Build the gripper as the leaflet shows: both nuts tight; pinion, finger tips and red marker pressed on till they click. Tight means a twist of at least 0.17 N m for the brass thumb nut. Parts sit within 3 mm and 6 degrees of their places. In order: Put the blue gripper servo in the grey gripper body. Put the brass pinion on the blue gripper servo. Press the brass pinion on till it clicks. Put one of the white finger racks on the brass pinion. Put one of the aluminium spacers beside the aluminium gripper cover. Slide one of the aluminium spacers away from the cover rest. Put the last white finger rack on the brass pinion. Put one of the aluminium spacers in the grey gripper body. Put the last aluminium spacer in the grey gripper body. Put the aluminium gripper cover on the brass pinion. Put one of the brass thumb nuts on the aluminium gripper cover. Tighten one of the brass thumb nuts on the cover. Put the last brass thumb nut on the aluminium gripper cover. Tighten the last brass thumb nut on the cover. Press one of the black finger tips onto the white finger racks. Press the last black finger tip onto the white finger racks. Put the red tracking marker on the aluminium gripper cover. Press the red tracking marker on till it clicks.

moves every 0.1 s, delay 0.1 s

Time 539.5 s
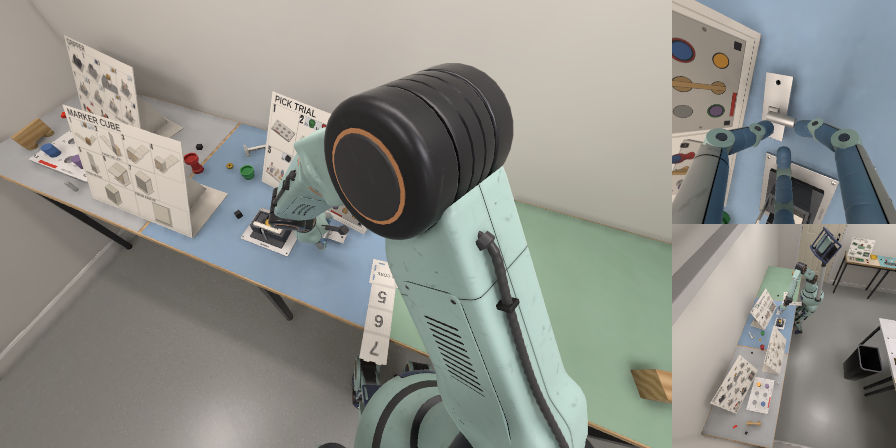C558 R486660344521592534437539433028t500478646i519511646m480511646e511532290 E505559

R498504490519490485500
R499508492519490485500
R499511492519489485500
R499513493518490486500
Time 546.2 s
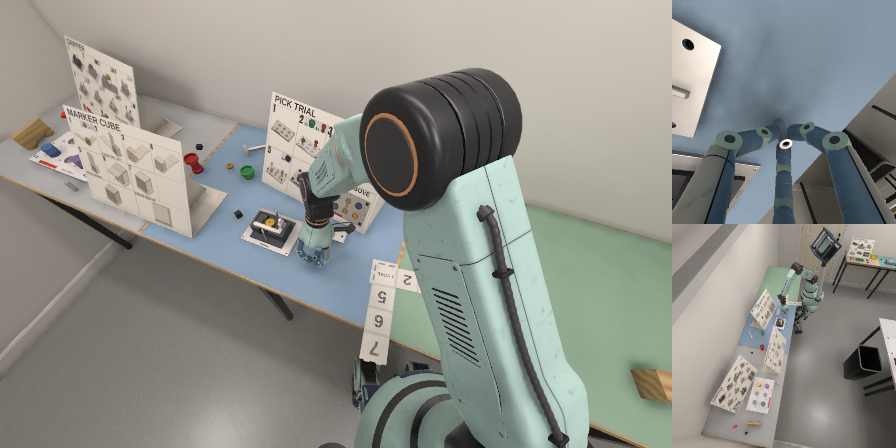C558 R483665327491597476465474410012t500486646i512507646m487507646e518537298 E505559

Rt500499500i501500500m499500500
Rt500497500i503501500m497501500
Rt500495499i504502499m496502499
Rt500492500i507504500m494504500
hold
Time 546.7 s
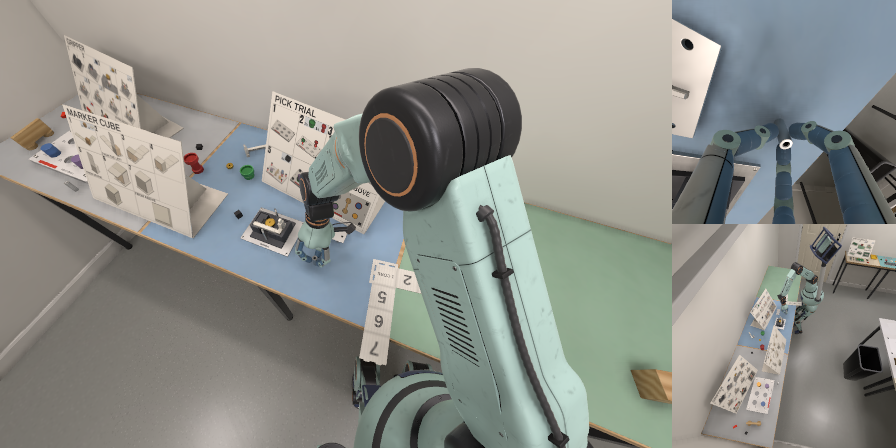C558 R483666327491597476465474410017t500483646i514508646m485508646e518537298 E505559

Rm497502501
hold
hold
hold
B498503501
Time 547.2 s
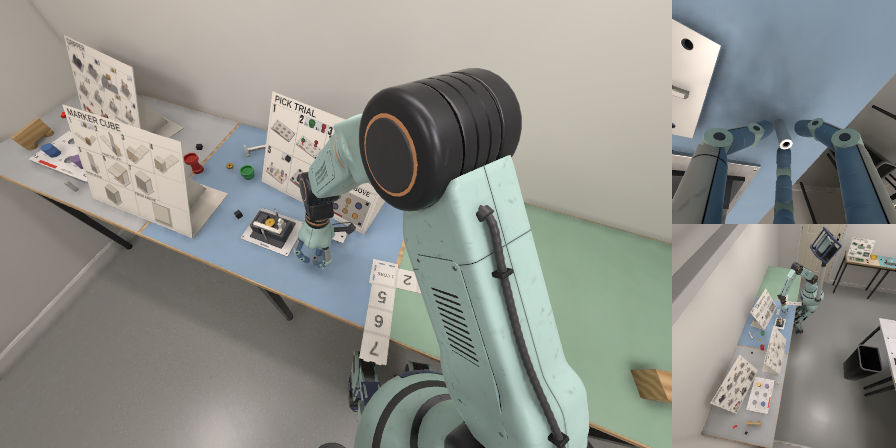C558 R483666327491597476465474410029t500477646i520511646m480511646e518537298 E505559

B496508502
R499500499 B493513503
B489518505
B486523506
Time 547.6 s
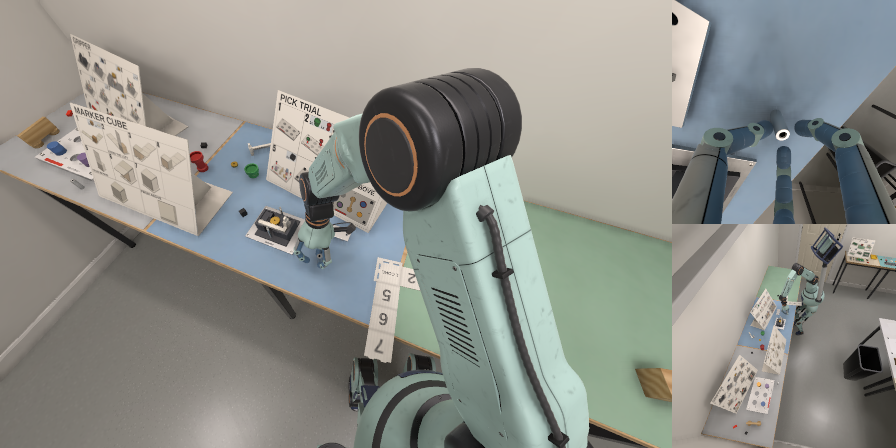C558 R483666327491597476465474410029t500477646i520511646m480511646e519537299 E505559

B484527507
B483531508
B481533509
B479535510
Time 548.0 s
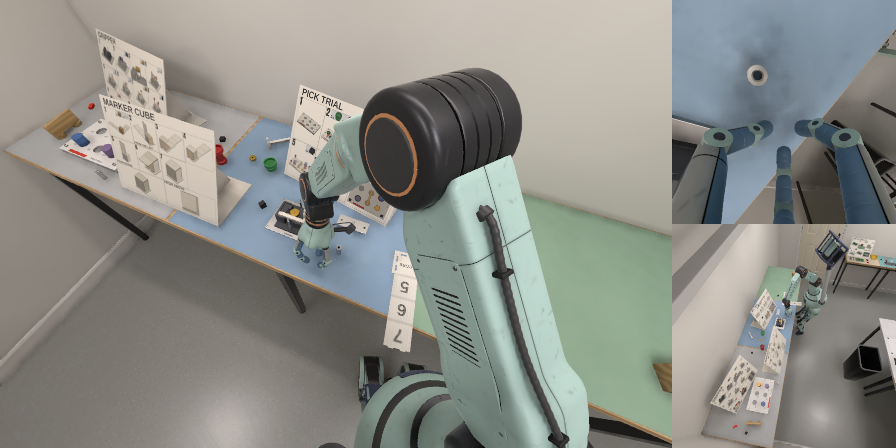C558 R483666327491597476465474410029t500477646i520511646m480511646e520537299 E505559

B479536510
B479536510
B479535509
B480534509
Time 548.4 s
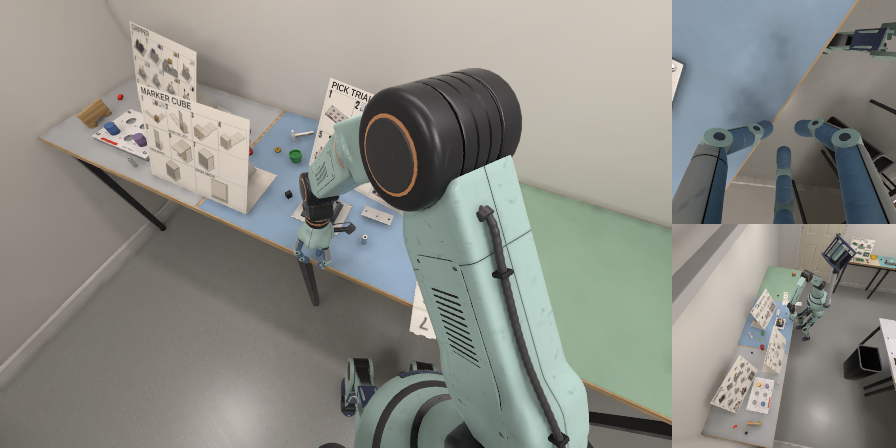C558 R483666327491597476465474410029t500477646i520511646m480511646e521537299 E505559

B482532509
B483529508
B485525507
B488521506
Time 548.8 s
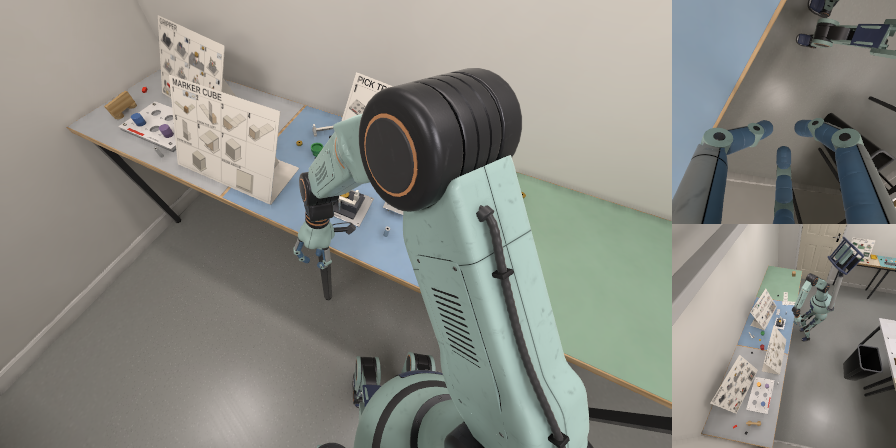C558 R483666327491597476465474410029t500477646i520511646m480511646e520537299 E505559

B491517504
B494512503
B496506502
B499502501
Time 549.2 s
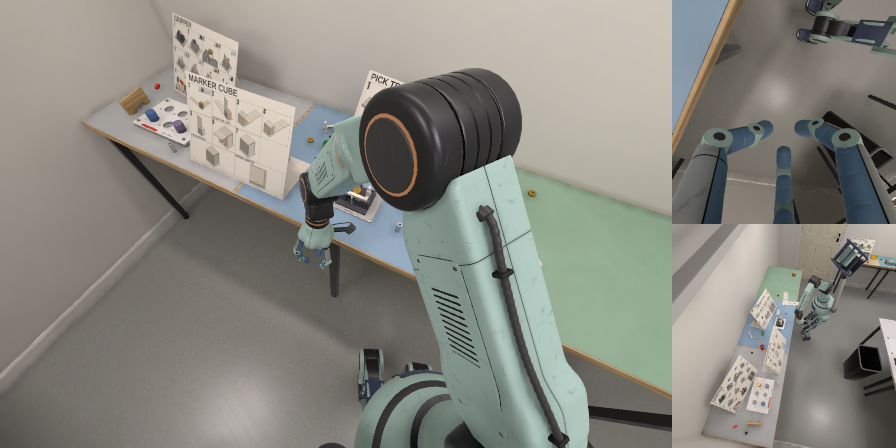C558 R483666327491597476465474410029t500477646i520511646m480511646e519537298 E505559

B502502501
B503506502
B505510504
B506513505
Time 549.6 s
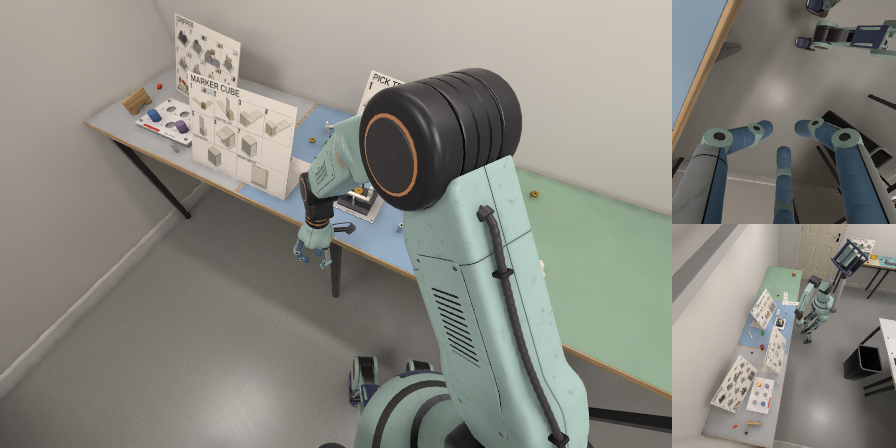C558 R482666327491597476465474410029t500477646i520511646m480511646e518537298 E505559

B508516506
B510519507
B511521509
B512524510
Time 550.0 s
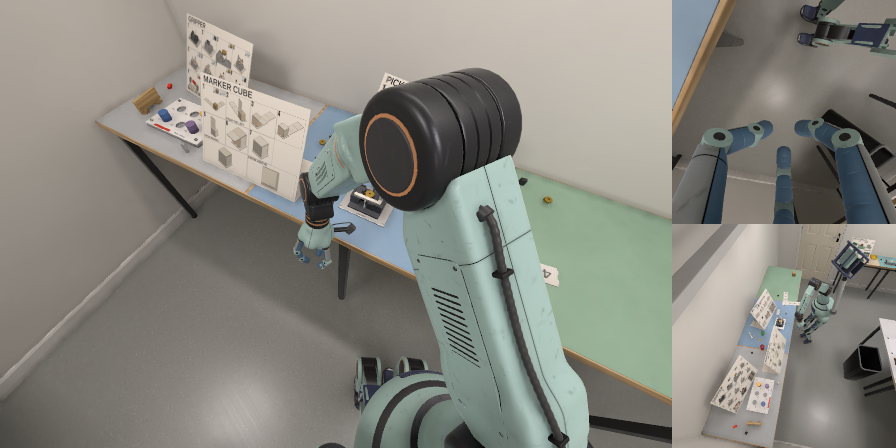C558 R483665327491597476465474410029t500477646i520511646m480511646e519537298 E505559

B513526511
B515529512
B516531513
B517533513
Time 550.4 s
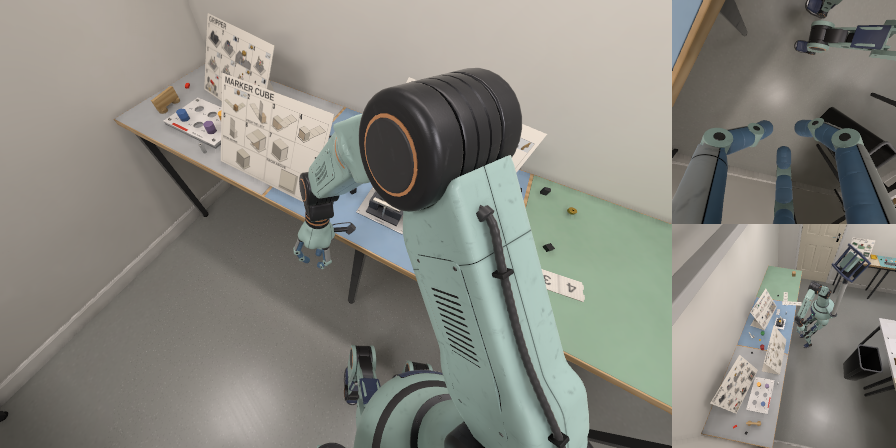C558 R482665327491597476465474410029t500477646i520511646m480511646e520537297 E505559

B517534514
B518536515
B519538515
B520539516
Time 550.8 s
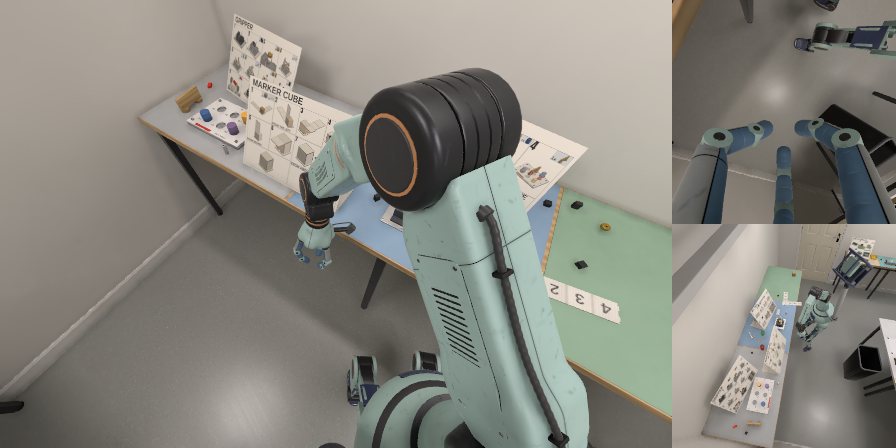C558 R483665327491597476465474410029t500477646i520511646m480511646e520537297 E505559

B520539516
B520539516
B520540516
B520540516
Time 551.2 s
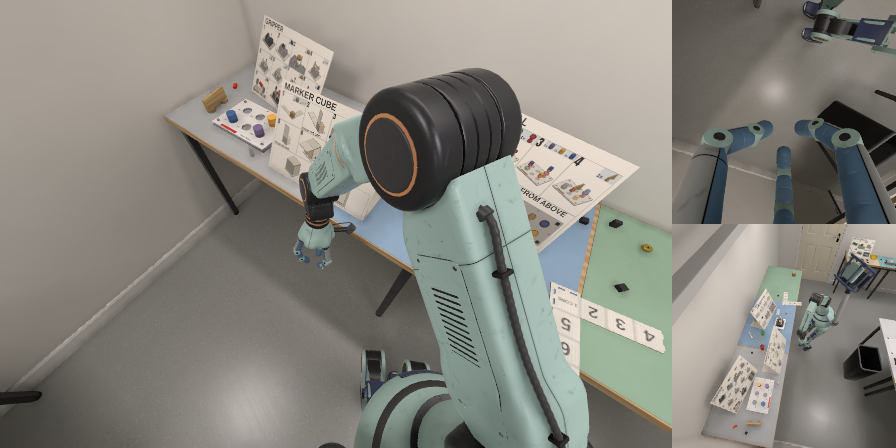C558 R483665327491597476465474410029t500477646i520511646m480511646e520537297 E505559

B520540516
B520539516
B520538516
B519537516
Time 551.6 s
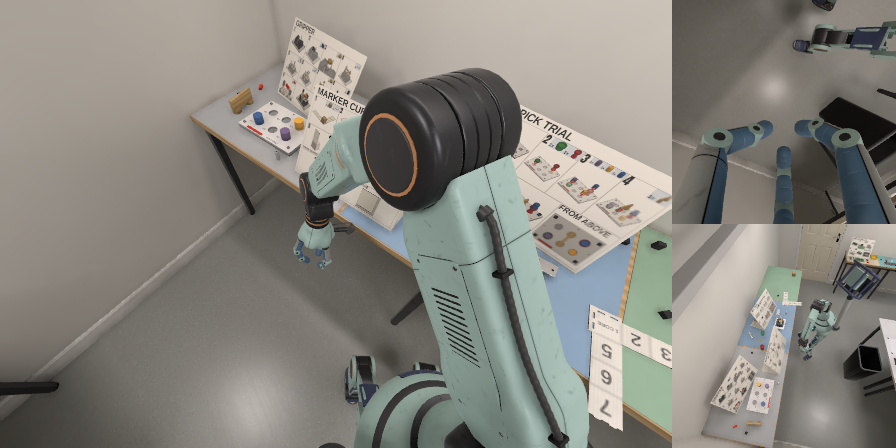C558 R483666327491597476465474410029t500477646i520511646m480511646e521537297 E505559

B518536515
B517534514
B516532513
B515530512
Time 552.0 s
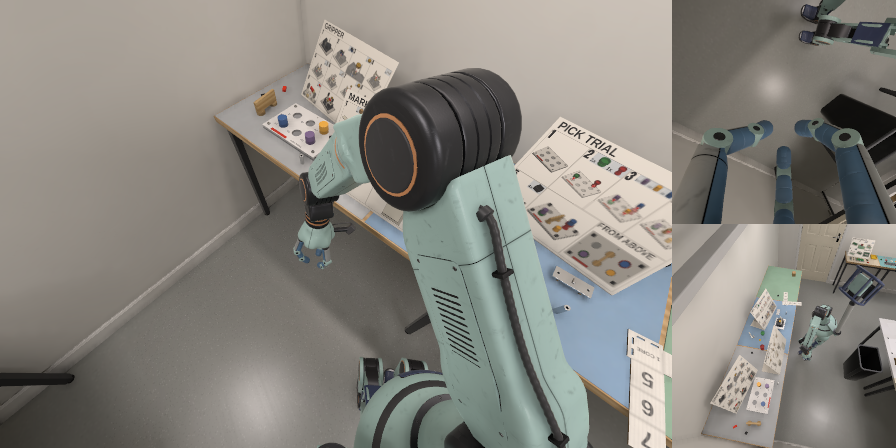C558 R483666327491597476465474410029t500477646i520511646m480511646e520537297 E505559

B515528511
B514526511
B512523510
B510520508
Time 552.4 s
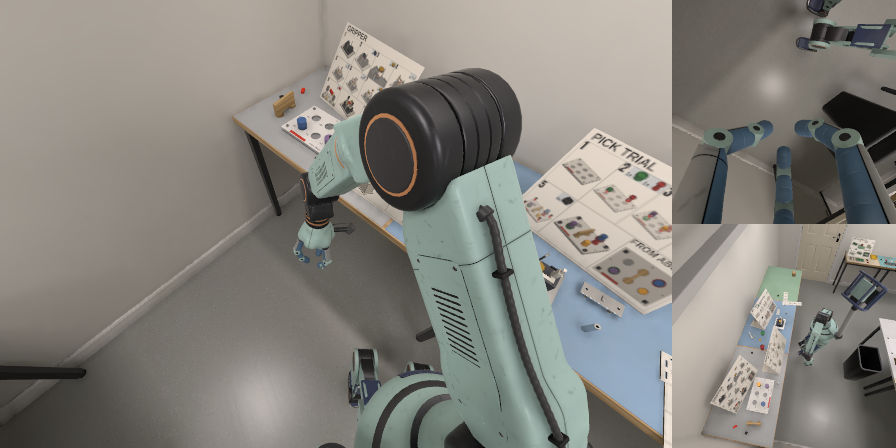C558 R483666327491597476465474410029t500477646i520511646m480511646e520537297 E505559

B509517507
B507515506
B506512505
B505508503
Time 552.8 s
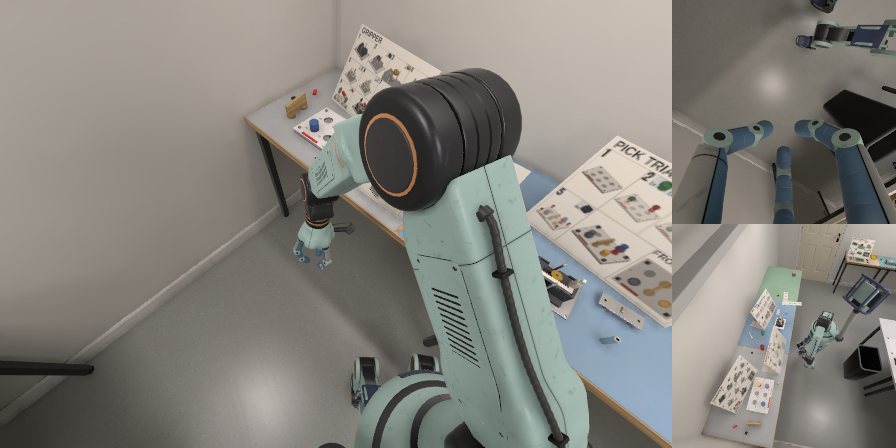C558 R483666327491597476465474410029t500477646i520511646m480511646e519537298 E505559

B503505502
B502502501
B507503503
B520506507
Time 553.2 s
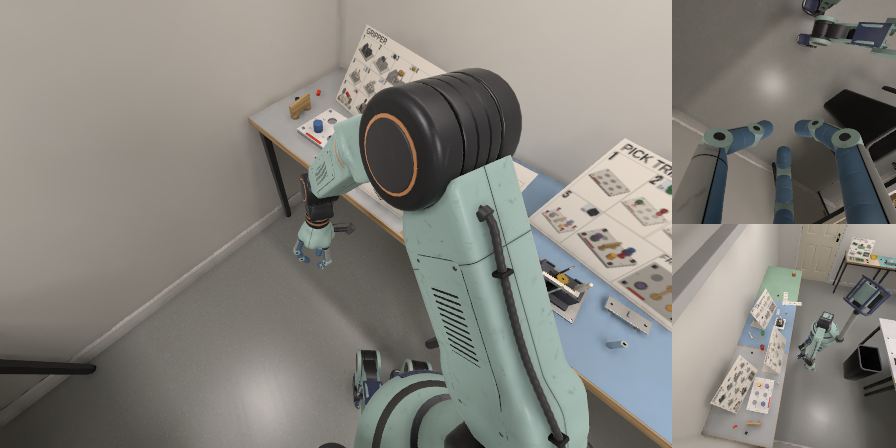C558 R483665327491597476465474410029t500477646i520511646m480511646e518537298 E505559

B534510511
B546513515
B553516517
B556517519
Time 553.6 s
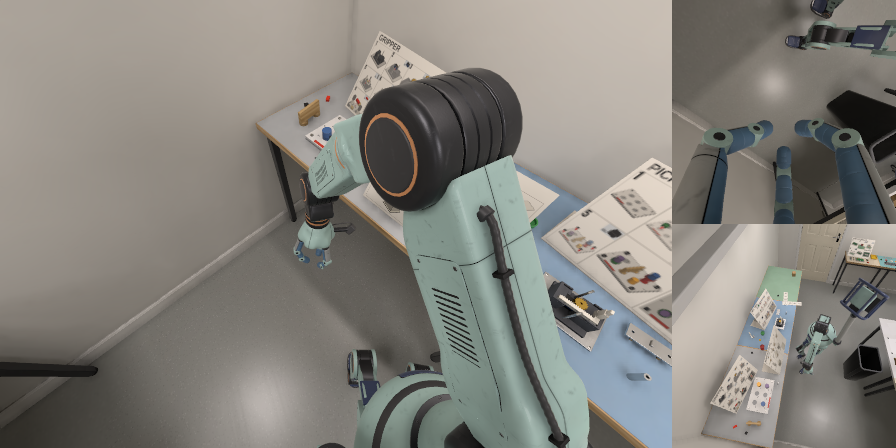C558 R483665327491597476465474410030t500477646i520511646m480511646e519537295 E505559

B555517518
B550515517
B541512514
B529509510
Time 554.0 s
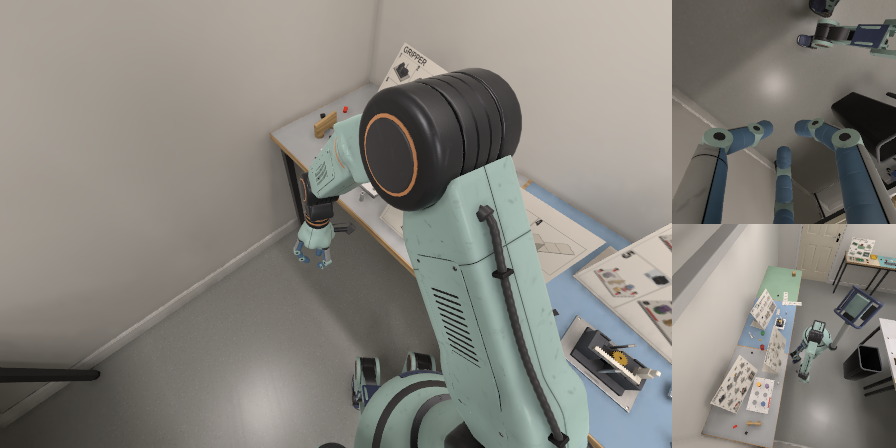C558 R483666327491597476465474410030t500477646i520511646m480511646e519537295 E505559

B515505505
hold
hold
hold
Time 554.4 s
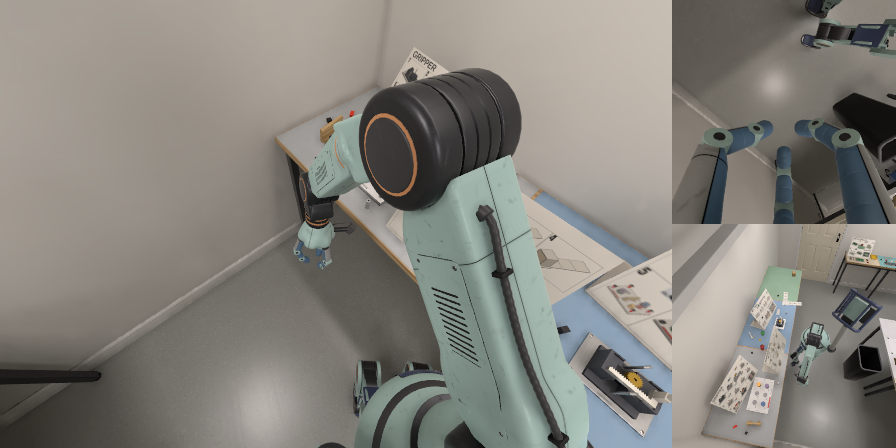C558 R483666327491597476465474410030t500477646i520511646m480511646e518537298 E505559

hold
hold
hold
hold
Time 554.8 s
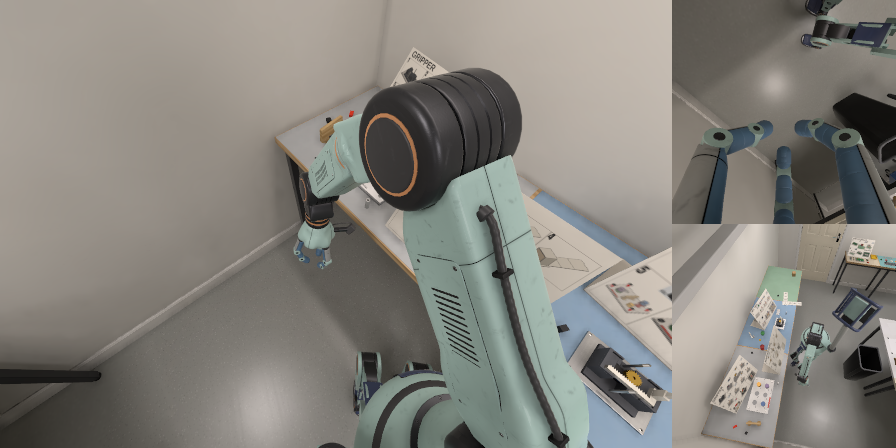C558 R483666327491597476465474410030t500477646i520511646m480511646e518537298 E505559

E497500
E482500
E456499
E422498
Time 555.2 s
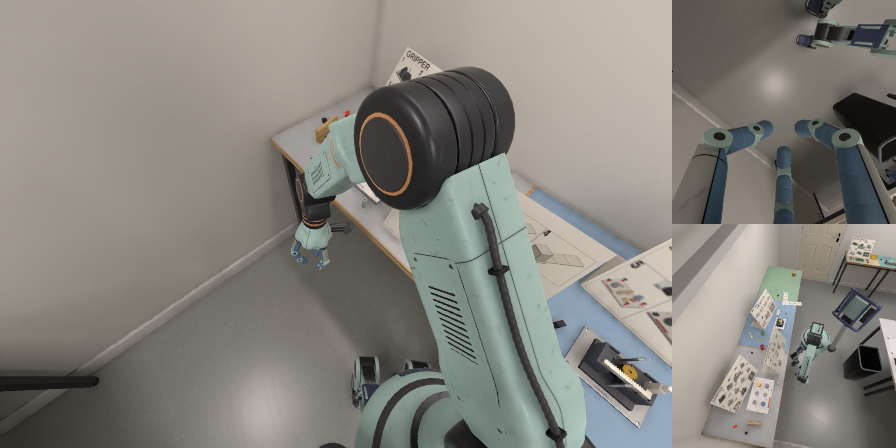C558 R479666326492597476468474409030t500477646i520511646m480511646e516537299 E503559

E391497
E368497
E354497
E353497
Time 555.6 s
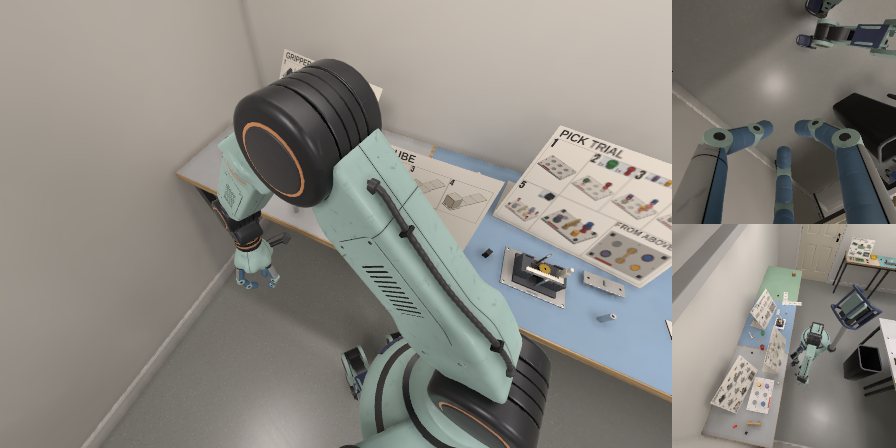C557 R441666309503597474512474404030t500477646i520511646m480511646e486537301 E477558

E363497
E385498
E416498
E451499
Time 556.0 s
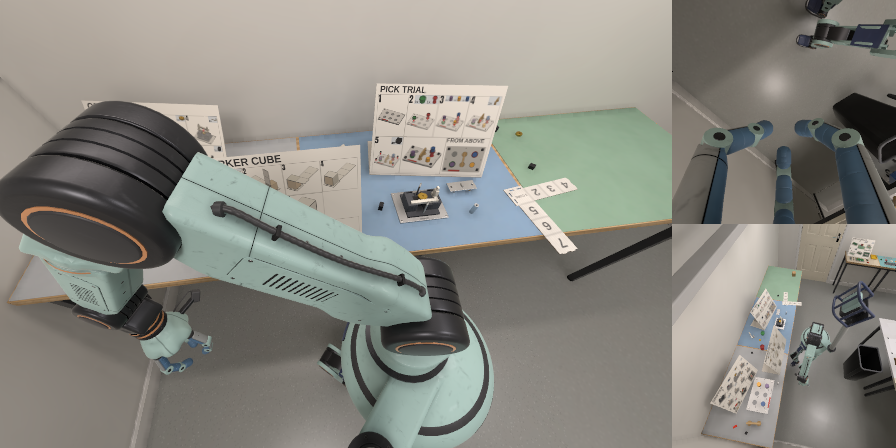C557 R411666267517597480562474426030t500477646i520511646m480511646e453537284 E444557

hold
hold
hold
hold
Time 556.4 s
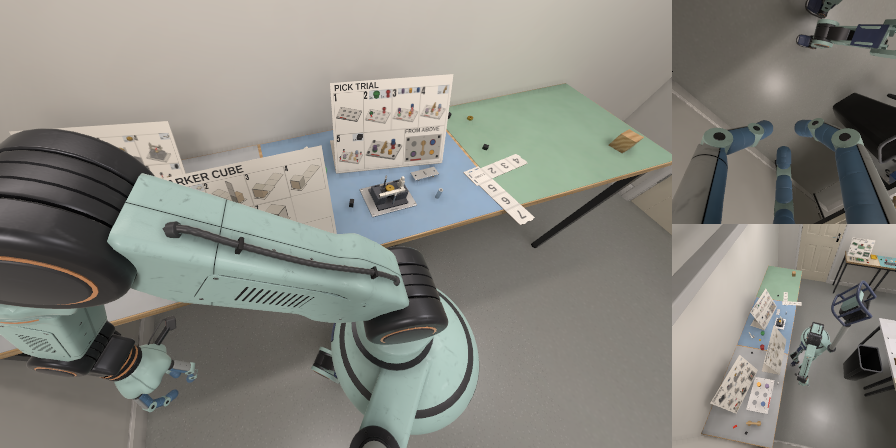C557 R408666256519597482571474434030t500477646i520511646m480511646e448537279 E437557

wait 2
R500487502500502500500t500499500i501501500m499501500
R499473506501504501500
R497460515501508506500
R496455525500511510500
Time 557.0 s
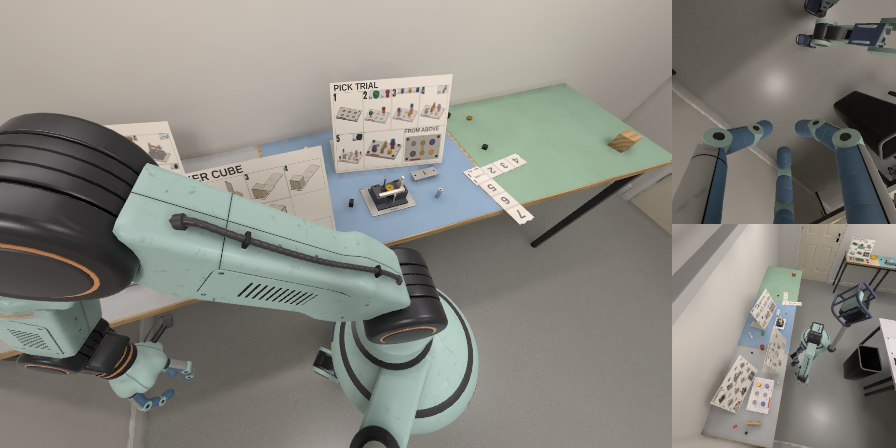C557 R408660257518597482569475432031t500476646i520512646m480512646e451533280 E437557

R495454534499514515500
R495456539499517519500
R495458541501518519500
R495459544501519517500
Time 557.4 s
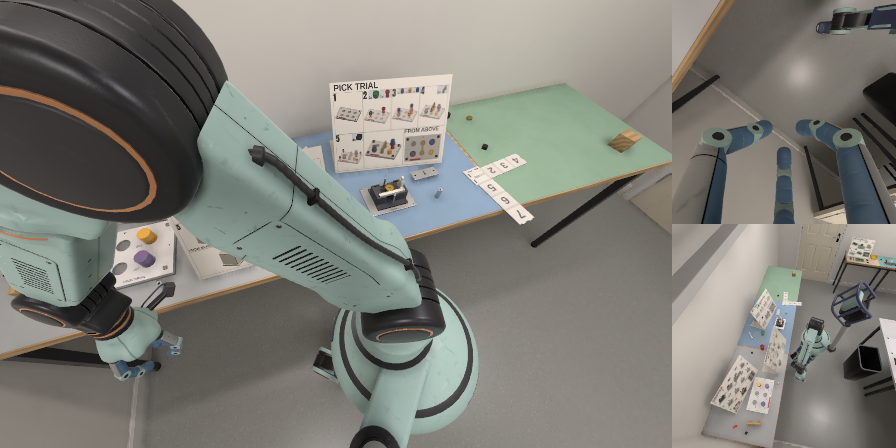C557 R405641271492598480557488419032t500476646i521512646m479512646e470517288 E437557

R494461547501520513500
R494463549502521509500
R495466550502522507500
R495466551501523507500
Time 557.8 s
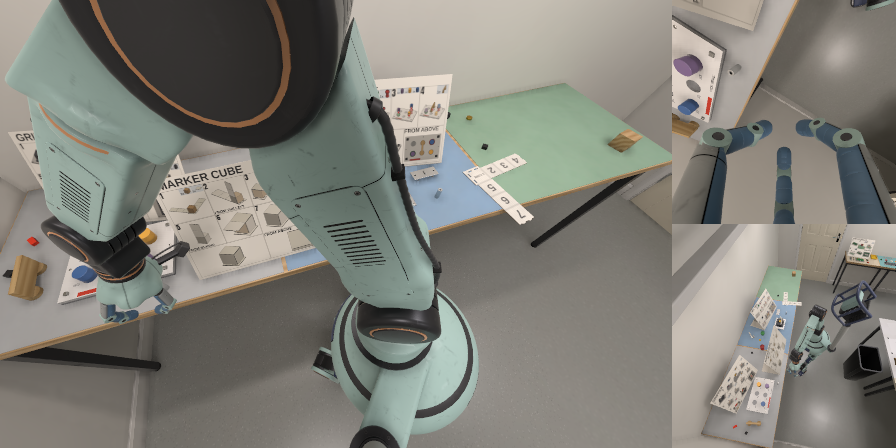C557 R402624291468594488532499405032t500476646i521512646m479512646e488508292 E437557

R496468553501523507500
R497470554501524507500
R499472556500525507500
R500474555500525507500
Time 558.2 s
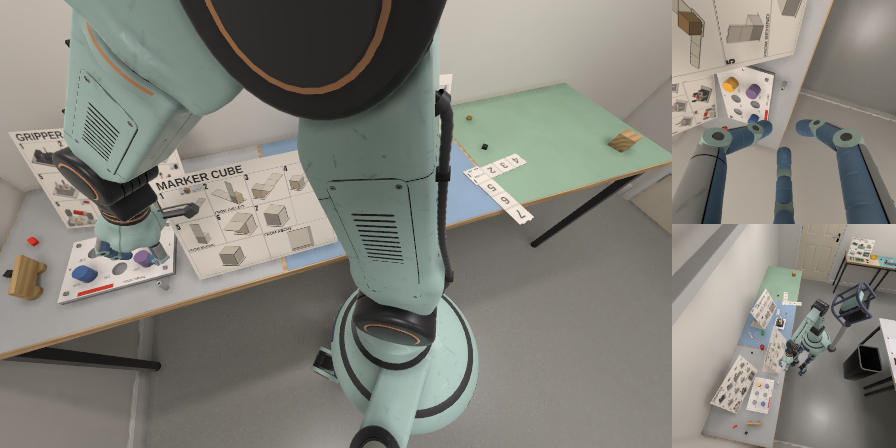C557 R400609314456590502498501400032t500476646i521512646m479512646e497505293 E437557

R502477557499525507500
R503480558499525508500
R505482560499525508500
R508485560498525507500
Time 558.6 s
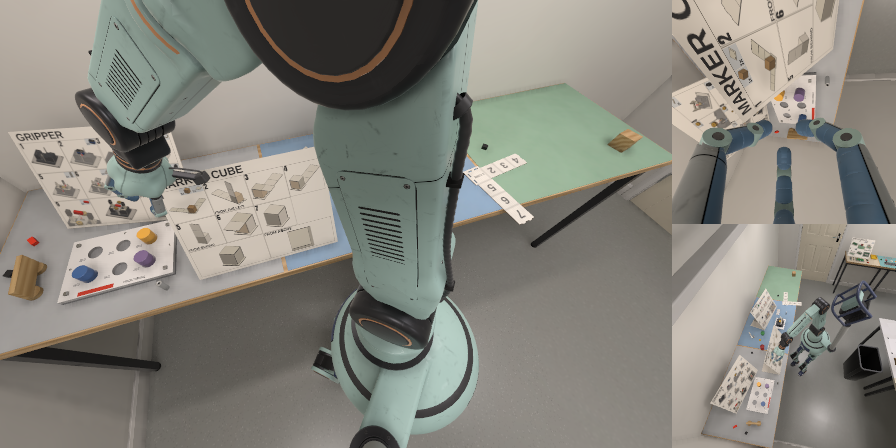C557 R401599339449584518462496408032t500476646i521512646m479512646e501505293 E437557

R511490561498525507500
R513494561498525507500
R517498560497525507500
R520502559497525506500
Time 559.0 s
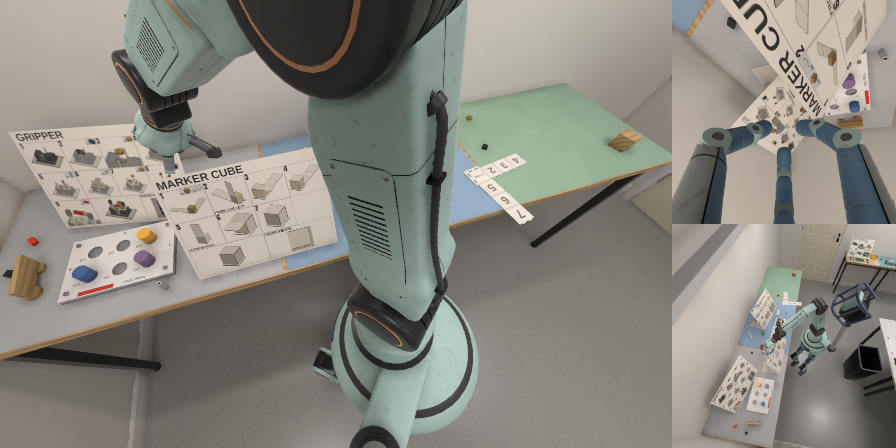C557 R406593365450580533432487428032t500476646i521512646m479512646e499506297 E437557

R522508557496524506500
R525513556496523506500
R528517554496522506500
R530522552495522505500
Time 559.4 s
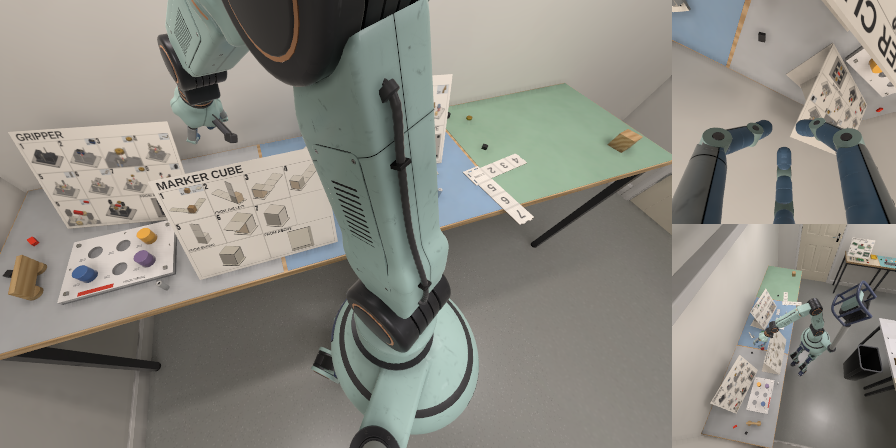C557 R416595390456578545413475457032t500476646i521512646m479512646e495508305 E437557

R532526548494522505500
R533530544494521505500
R535533541494520505500
R536537538493519503500
